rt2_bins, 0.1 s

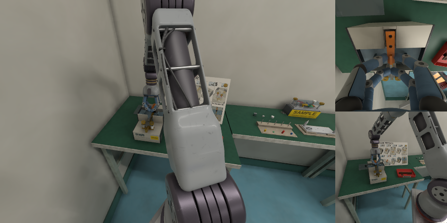R 740 -297 943, -9 18 -98, -87 -49 -1, 11, tips 18 -13 146, 18 13 146, -18 5 143, -18 -7 144. Base. Head -50 37. Camera 270 123 1388, 51 -62 -60, -77 -64 0

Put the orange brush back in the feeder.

0 128 128 128 127 127 129 255 128 128 128 128 128 128 128 128 128 128 128 128 128 128 128 128 128
